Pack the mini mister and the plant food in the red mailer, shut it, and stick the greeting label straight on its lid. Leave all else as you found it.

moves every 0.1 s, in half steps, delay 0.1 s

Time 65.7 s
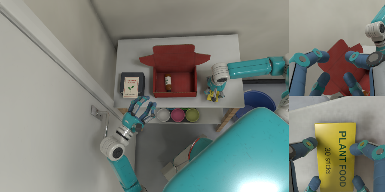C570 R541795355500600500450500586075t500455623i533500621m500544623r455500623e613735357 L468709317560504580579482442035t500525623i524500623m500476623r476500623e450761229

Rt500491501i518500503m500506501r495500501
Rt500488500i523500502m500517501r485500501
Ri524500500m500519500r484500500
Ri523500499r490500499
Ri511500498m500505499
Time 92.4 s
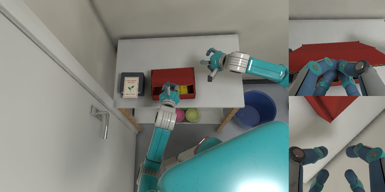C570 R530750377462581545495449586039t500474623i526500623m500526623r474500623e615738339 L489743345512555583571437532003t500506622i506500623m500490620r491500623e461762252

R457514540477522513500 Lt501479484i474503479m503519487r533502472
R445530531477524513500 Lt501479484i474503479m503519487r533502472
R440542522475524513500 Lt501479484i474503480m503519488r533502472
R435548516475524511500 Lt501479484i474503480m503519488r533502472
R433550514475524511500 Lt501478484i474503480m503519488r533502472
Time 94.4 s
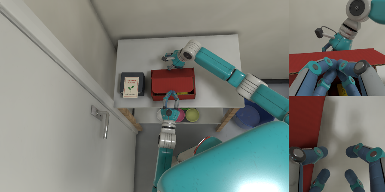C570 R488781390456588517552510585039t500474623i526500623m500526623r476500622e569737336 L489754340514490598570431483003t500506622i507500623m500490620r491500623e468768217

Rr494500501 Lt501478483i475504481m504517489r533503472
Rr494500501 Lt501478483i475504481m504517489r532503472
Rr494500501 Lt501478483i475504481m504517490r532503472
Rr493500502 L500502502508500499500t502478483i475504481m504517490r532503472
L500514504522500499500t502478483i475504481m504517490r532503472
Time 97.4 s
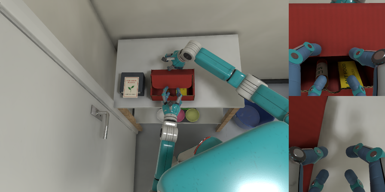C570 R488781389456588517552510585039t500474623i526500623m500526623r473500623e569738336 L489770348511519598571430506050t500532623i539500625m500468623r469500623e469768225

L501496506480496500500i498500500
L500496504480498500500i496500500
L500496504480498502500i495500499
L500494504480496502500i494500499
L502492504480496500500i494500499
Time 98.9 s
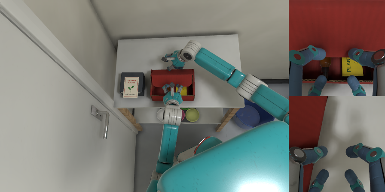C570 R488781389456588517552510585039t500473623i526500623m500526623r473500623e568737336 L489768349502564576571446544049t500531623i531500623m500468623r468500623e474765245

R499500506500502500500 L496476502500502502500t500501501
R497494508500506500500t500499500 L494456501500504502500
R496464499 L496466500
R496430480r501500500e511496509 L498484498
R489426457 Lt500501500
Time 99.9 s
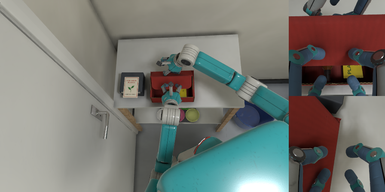C570 R484762374456588518555510583039t500473623i526500623m500526623r477500622e568739335 L488764348502565576573447543049t500531623i531500623m500468623r468500623e473764246

R499516474r494500501 L501534488496500499500i501500501e498506480
R499518478r493500501 L501536488496500500500e498506482
R500518480r492500502 L501532488494500501500t500503501
R500518482r492500502 L501526490
R500518486r492500502 L501520492496500500500
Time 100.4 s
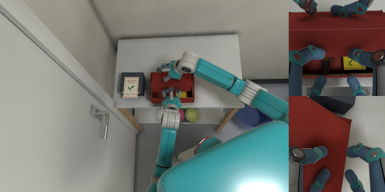C570 R484765369456588518555510583039t500473623i526500623m500526623r476500622e569742332 L488773344503568573573448545049t500531623i531500623m500468623r468500623e472766241

R500518486r492500502 L501516492496500500500i502500500
R501520488r491500502 L501514492t500503500
R501520488 L501510488498500500500
R501520490r490500502 L494496467
R499522490r489500503 L485482445504500500500t500497500i497500500m500504500r504500500e488510449
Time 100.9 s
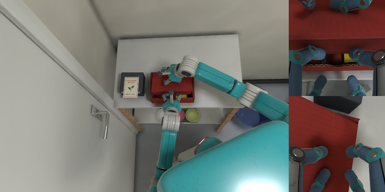C570 R484770366456588518555510583039t500473623i526500623m500526623r476500622e570745330 L488778340502571571573450547050t500532623i531500623m500468623r468500623e472767238

R499522490r489500503 L459484449516498500500t500496500m500505500e469510429
R501520492r490500503 L433494460526496501500i495500500m500505500r505500500e455506417
R501520496r491500502 L416498474532496500500t500495500i495500500m500505500r505500500e447500418
R501520496r491500502 L409502485534496500500t500496500i495500500m500504500r505500500e442494427
R501520496 L405506498534496502500t500496500e439490445
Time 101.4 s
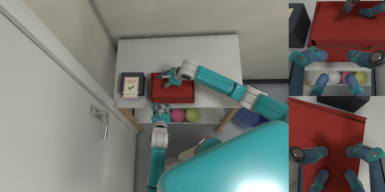C570 R484774364456588518555510583039t500473623i526500623m500526623r473500623e571747328 L472776330500555584572442538039t500527623i526500623m500474623r474500623e464768219

R502518498 L400510508532496502500t500492498i488500496m500512496r512500496
R502518498 L397510517532496500500t500498500i499500500m500501500r501500500
R502516498r492500502 L398510519530498500500t500493497i490500496m500510496r510500496
R502514500500500498500 L398510519531498502500t500503501i504500502m500496502r496500502
R500512500 L402510518528496501500
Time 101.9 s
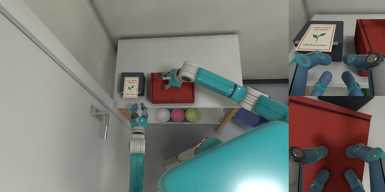C570 R484777363456588518555510583039t500473623i526500623m500526623r475500622e571748326 L445778334497528596572434521024t500519621i518500621m500482621r482500621e447765210

L439504512518496500500t500504502
Rr489500503 L480500504
Rr488500504
Lm500499500r499500500
hold
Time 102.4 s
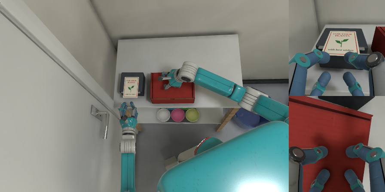C570 R484777363457588518555510583039t500473623i526500623m500526623r475500622e571748327 L434779336496518598571432515032t500523623i523500623m500477623r478500623e440762211

Rr487500504
hold
Rr486500504 L500500500
hold
Rr485500505
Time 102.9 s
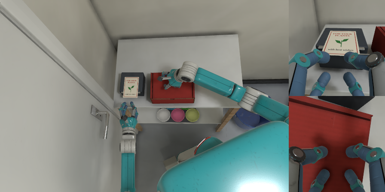C570 R484777363457588518555510583039t500473623i526500623m500526623r475500622e571748327 L434780336495518598571432516033t500523623i523500623m500477623r477500623e440762211

hold
hold
Rr485500504 L504502518
Rr484500504 L508502535
L509502537
L506500532t500496500i496500500m500505500r504500500
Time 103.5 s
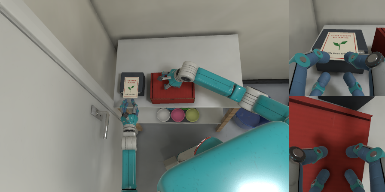C570 R484777363457588518555510583039t500473623i526500623m500526623r475500623e571747327 L435780340496517598571432515033t500523623i523500623m500477623r477500623e441763215

Rr483500504 L501498528t500495500i495500500r505500500
L501498526t500495500i495500500m500505500r505500500
L500498514t500495500i495500500m500506500r505500500
Rr482500504 L500498504t500495500i495500500m500506500r505500500
Lt500495500i494500500m500506500r505500500
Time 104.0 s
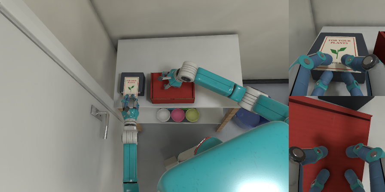C570 R484777363457588518555510583039t500473623i526500623m500526623r475500623e571747327 L436780346496518598571432516020t500517623i517500623m500483624r482500623e442764222

Lt500495500i494500500m500506500r505500500
Lt500495500i494500500m500506500r505500500
Rr481500504 Lt500495500i494500500m500506500r506500500
Lt500495500i494500500m500506500r506500500
Lt500495499i494500499m500507499r506500499
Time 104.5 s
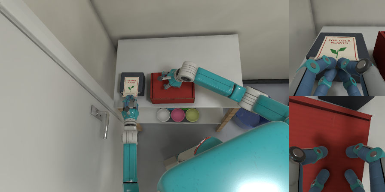C570 R484777363457588518555510583039t500473623i526500623m500526623r474500623e571747327 L436780346496518598571432516005t500509623i509500624m500491624r490500624e442764222

R506506499r481500504 L498492502t500500499i494500499m500502499r506500500
R520486498 L499474508496500500500t500497498i495500497m500506497r504500498e487494506
R538468499500498500500r481500503 L499456512494500501500t500493497i490500494m500511494r509500495
R554464509r487500501 L501450512492500501500t500489494i485500490m500516490r515500490
R560470515r507500498 L504448514490500501500t500489494i483500489m500518489r516500489
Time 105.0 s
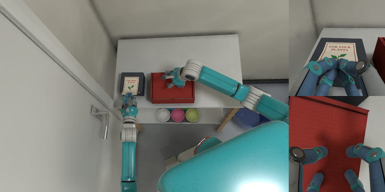C570 R489772363457588518554510584039t500473623i526500623m500526623r458500627e574748327 L436774348495521598572432518001t500507623i507500624m500493624r492500624e440763223

R563478518r515500497e550504512 L512446513486500502500i485500491m500513491r515500490
R563482522r515500497e550502514 L523448509480500500500t500494497i489500494m500511494r511500494
R565482522 L537448507472500501500m500511494
R557482517r505500499 L549448506466500502500r511500494
R533490510 L559452505468500502500t500493496i488500493r512500493e506488568
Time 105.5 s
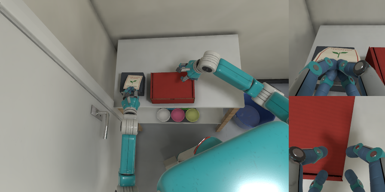C570 R506767369457588518554510584039t500473623i526500623m500526623r472500624e587749330 L442761351495539592572438530000t500507623i507500623m500494624r492500623e437762231

L571464503474500501500e520492562
L585482500486498502500e552508544
L600496496t500492495i487500492m500512493r513500492e592524523
L608502495500496500500
L612502496i486500492e611518502
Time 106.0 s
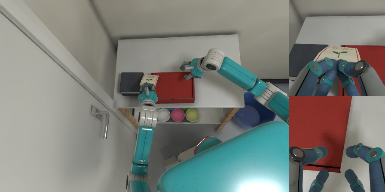C570 R509767370457588518554510584039t500473623i526500623m500526623r473500623e590750330 L464756351494553585572444540000t500506623i507500623m500494624r493500623e449763244

L610504496502498500500m500513492e608510497
L596502496504498501500i486500491e582504496
L554500497t500491495i485500491r514500491
hold
hold
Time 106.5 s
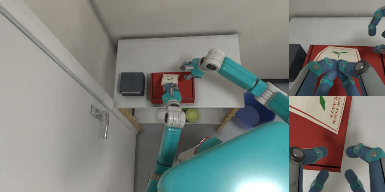C570 R509767370457588518554510584039t500473623i526500623m500526623r473500623e590750330 L486757350491551586572443541000t500506623i506500623m500494623r493500623e472765245

Li484499490m500514492r515499491
Li484499490r515499491
Li484499490r515499491
L500498498i484499490r515499491
Li484499490r515499491
hold
L500498498
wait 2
L506500497500496500500t500490494i483499489r515499490
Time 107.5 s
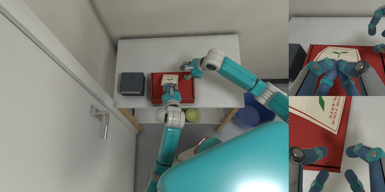C570 R509767370457588518554510584039t500473623i526500623m500526623r473500623e590750330 L486757350492551586572443541000t500506623i506500623m500494623r493500623e471765244

L512506499502490500500
R482502504 L512516499504490500500
R457510511 L504524498502496500500i483499489m500513492r515499490
R441514515500502500500 L500526496i483499489r515499490
R439516516 L500528496i483499489r515499490
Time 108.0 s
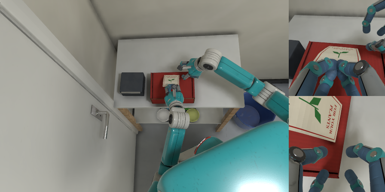C570 R505768371457588517554510584039t500473623i526500623m500526623r473500623e586748331 L488760350487550586569443544000t500506622i506500623m500494623r493500623e475765242

R443516511 L503526494i483499489m500513493r515499491e519502475
R445514509 L501524490i483499489r515499491e523502473
R446514505 L501524488i483498489r515499491
R448516502 L499524488i483498490r515498491
R464516502 L499516492i483498490r515498491
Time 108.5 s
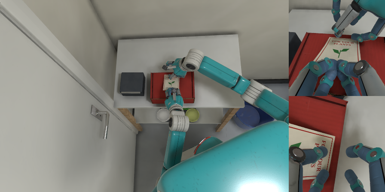C570 R489773374457589518555510583039t500473623i526500623m500526623r473500623e573743332 L488768348487550586569443544000t500506622i506500623m500494624r493500623e478766237

R486518500 L501506496t500492495i485498490m500512493r514499491
R497514490 Lt500496498i493499496m500505497r507499496
R500506480 Lt500501500i501500500m500499500r499500500
R501502472r496500501 Lt500502500i502500500m500498500r498500500
R500502470r495500501 Lt500503500i503500500m500497500r497500500
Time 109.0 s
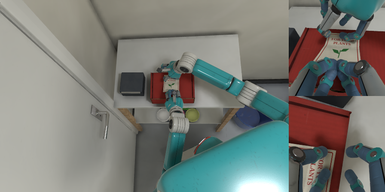C570 R483777374457588518554510583039t500473623i526500623m500526623r477500622e569743330 L488771347487550586569443544000t500507623i507500623m500493624r492500623e478767235

R501500480r494500501 Lt500503500i503500500m500496500r497500500
Rr493500502 Lt500509500i509500500m500488500r491500500
R501500496r493500502 Lm500487499r491500499
R502500498 Lt500502501i502500500m500492500r497500500
Rr493500502 L500496496t500506500i507500500m500488499r493500500
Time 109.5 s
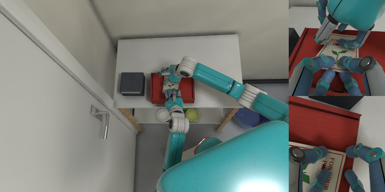C570 R483777369457588518555510583039t500473623i526500623m500526623r476500622e570745329 L488771347487550586569443544017t500515623i514500623m500485623r484500623e478767235

Rr492500503 L499492490t500506500i507500500m500489499
L500490484
Rr492500503 L500490484
Rr491500503 L499492478
L498492468m500501500
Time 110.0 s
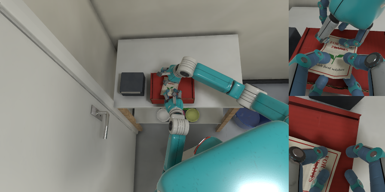C570 R483777369457588518555510583039t500473623i526500623m500526623r475500622e569745329 L488769345487550586569442543037t500522623i522500623m500471622r478500623e478767233

L499490462m500502500
Rr491500503 L499492460m500504500e521502459
L501494472m500504500e526500467
Rr490500503 L501496488m500504500e514498486
Lm500504500
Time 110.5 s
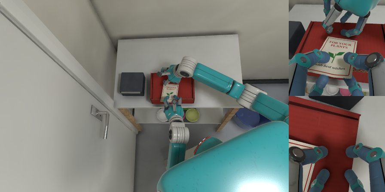C570 R483776369457588518555510583039t500473623i526500623m500526623r475500623e569745329 L487768336487550586569443544035t500522623i523500623m500474622r477500623e482767224

hold
Lm500503501
hold
R504498500r489500502 L500496500500504500500t500495500i494500500m500504501r505500500
R512482501 L498496500500510500500m500505500
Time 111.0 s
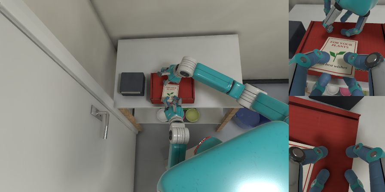C570 R483776369457588518555510583039t500473623i526500623m500526623r474500623e569745329 L487768336487550586569443544031t500522623i523500623m500478623r477500623e482767224

R524468501500498500500 L496498500500516500500t500495500i494500500m500506500r505500500
R541468505r499500500 L496498499500520500500t500495500i494500500m500506500r505500500
R555476507r506500498e548510510 L496498499500518500500t500495500i494500500m500506500r505500500
R566480510r508500498 Lt500495500i494500500m500506500r505500500
R568484510 Lt500495500i493500499m500506499r505500500
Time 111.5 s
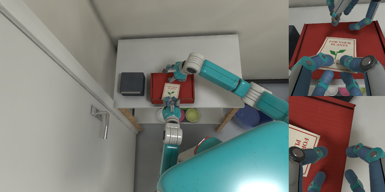C570 R492771370456588518554510584039t500473623i526500623m500526623r467500625e576746331 L487768336499550587575443534016t500515623i515500624m500485624r484500623e473768224

R568484510 Lt500495500i493500499m500506499r505500500
R559486507r502500500 Lt500495500i494500500m500506500r505500500
R535490504 Lt500495500i495500500m500505500r506500500
Lt500495500i500500499m500506500r506500500
Lt500497500r506500500
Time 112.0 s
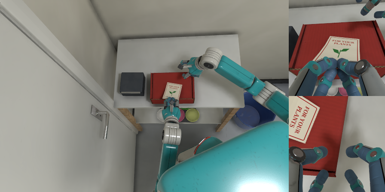C570 R507768372456588518554510584039t500473623i526500623m500526623r473500623e588749331 L487768336500550587575443533004t500508624i508500625m500491624r490500624e472768225

Lt500496497i492500496m500507496r506500496
Lt500492494i486500493m500513491r511500492
Lt500490493i483500492m500515490r514500491
Lt500490494r514500491e474500505
Li485500492e447498513
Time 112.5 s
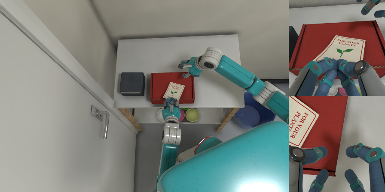C570 R507768372457588518554510584039t500473623i526500623m500526623r473500623e588749331 L487768336500550587575443533000t500507623i506500623m500494623r493500623e472768225

Li485500491m500514492e436496518
L498498498m500514491e434494522
L499488504500498500500t500490494r514500491e463496523
L500472514500494500500i484500490e507498525
L502460520500490500500m500515491r515500491e528498533
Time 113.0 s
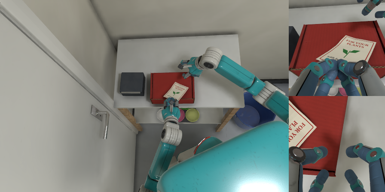C570 R507768372457588518554510584039t500473623i526500623m500526623r473500623e588749331 L487767337500550587575443533000t500507623i505500623m500495623r493500623e459767230

L503460522500488500500t500489494
L503466528500488500500
L504476534500486500500
L505482540500484500500
L505488544500482500500
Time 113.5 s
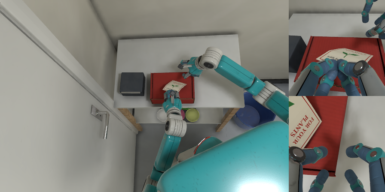C570 R507768372457588518554510584039t500473623i526500623m500526623r473500623e588749331 L487759344490550586571442541000t500507623i505500623m500495623r493500623e467766240

L504500534500486502500e537490526
L502516516e528498499
R494500499 L500526498e518506480
R480504499 L501528488e507508475
R468504500 L500528486e506508471
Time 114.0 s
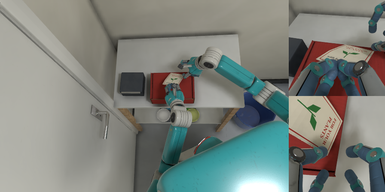C570 R507768372457588518554510584039t500473623i526500623m500526623r473500623e588749331 L487761351482550585567443548000t500507623i505500623m500495623r493500623e476765244

R466504502 L500528484e510506469
R468506502 L500526482e516504468
R468506500500502500500 L502526482e516504468
R474502499 L500520486
R488500499
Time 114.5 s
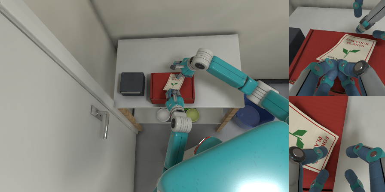C570 R498770373457588518554510583039t500473623i526500623m500526623r473500623e580747332 L487769347482550585567443548000t500507623i505500623m500495623r493500623e479766236

hold
hold
hold
L510498499500502498500
L518498500500504498500
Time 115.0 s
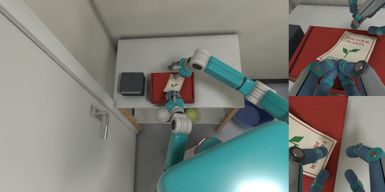C570 R496770373457588518555510583039t500473623i526500623m500526623r473500623e579746332 L487770346482550585567443548000t500507623i505500623m500495623r493500623e479767234

L522498501500504500500
L520498501500504500500
L520498501502504500500e493500507
L519498504502504500500e485500510
L519498504500504500500e493500509
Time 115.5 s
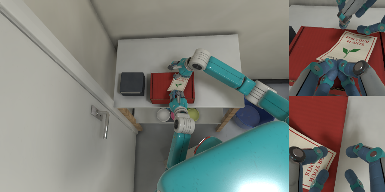C570 R496770373457588518555510583039t500473623i526500623m500526623r473500623e579746332 L493771347485550585568442545000t500507623i505500623m500495623r493500623e480766235

L519498504500504500500
hold
L504498500
hold
hold
